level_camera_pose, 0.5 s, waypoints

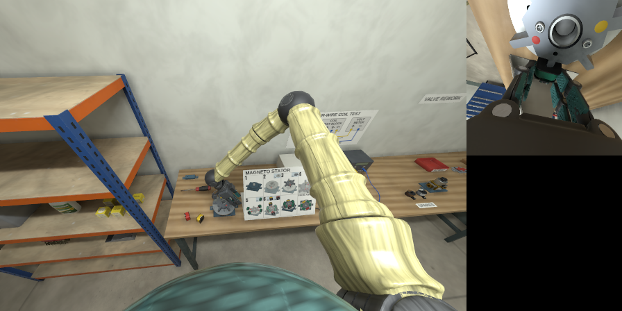R 16 798 513, 50 86 3, -7 1 100, 39. Base. Camera 878, 0 66 75, 100 0 0
R504700378550586503493501600039 B500500500

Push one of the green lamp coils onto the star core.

R500700378550586503493500600029
